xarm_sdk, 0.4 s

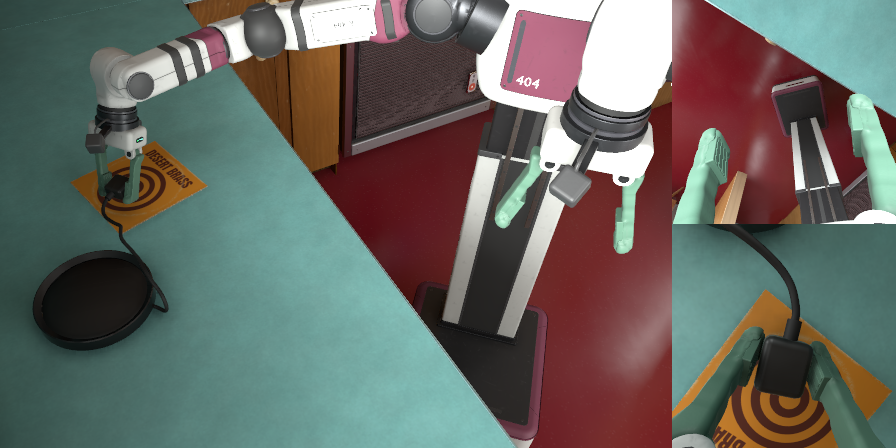R 357 -687 51, 35 -3 -93, -10 -100 -1, 34. L 528 -1 350, 0 0 -100, 0 -100 0, 100. Camera 1009 -94 795, -67 -20 -72, -30 96 1
right.set_servo_cartesian([357.4, -687.1, 50.9, -179.6, -20.8, -5.7])
right.set_gripper_position(293)
left.set_servo_cartesian([527.9, -1.0, 349.8, -180.0, 0.1, 0.0])
left.set_gripper_position(850)

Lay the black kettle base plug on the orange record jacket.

right.set_servo_cartesian([342.5, -707.2, 50.5, -180.1, -20.7, -20.4])
right.set_gripper_position(0)
left.set_servo_cartesian([527.5, -1.3, 349.8, -179.9, 0.1, 0.0])
